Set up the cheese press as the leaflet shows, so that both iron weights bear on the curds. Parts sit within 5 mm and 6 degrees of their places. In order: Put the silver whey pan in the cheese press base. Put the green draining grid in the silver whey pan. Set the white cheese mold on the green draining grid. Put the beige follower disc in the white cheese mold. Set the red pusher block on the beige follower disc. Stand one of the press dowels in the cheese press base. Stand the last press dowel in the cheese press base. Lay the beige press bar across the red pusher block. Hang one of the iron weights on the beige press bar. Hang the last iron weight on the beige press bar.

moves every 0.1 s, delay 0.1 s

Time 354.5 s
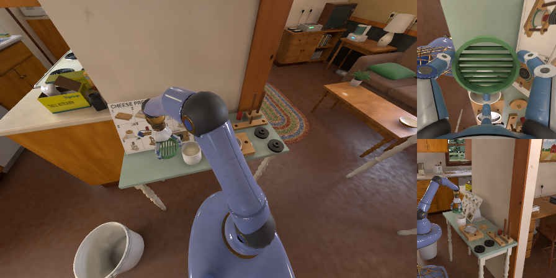C551 R449651356500600500534500594118t500432647i558533647m443533647e500552303

R554498512
R554499512500499499500
R554499512499499499500
R554499512499499499500
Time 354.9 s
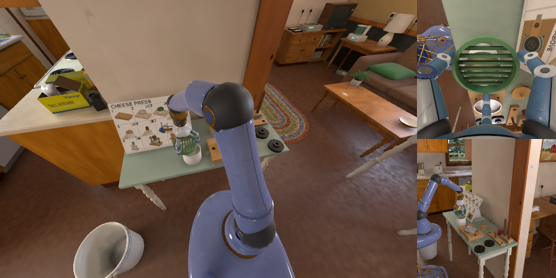C551 R475650361500600500532500595118t500432647i558533647m443533647e513546301

R553500512500499499500
R553500512500499500500
R554501512500499499500
R554502513500499499500
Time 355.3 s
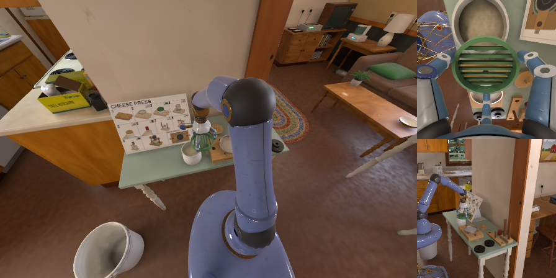C551 R498650366499600500531500595118t500432647i558533647m443533647e521544301

R553504512500499499500
R553509512500499500500
R551513511500499500500m520486501
R543518510500499499500
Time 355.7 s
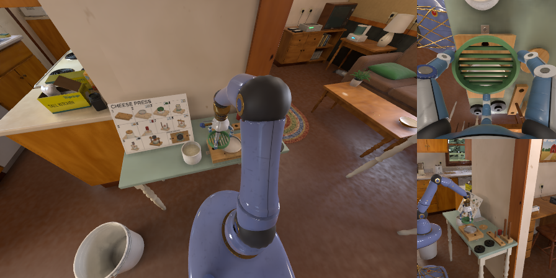C551 R520653371499600500529500596118t500432647i558533647m443533647e528545305

R533520508
R521518505
R512512502
R505506500
